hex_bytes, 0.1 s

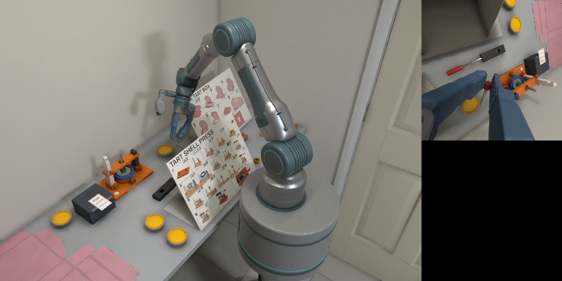R -158 915 1247, -24 89 -38, -90 -35 -25, 12. Base. Camera 1119, 0 60 80, 100 0 0

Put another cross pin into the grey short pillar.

8178CB8F989177F6C0FFF800800800
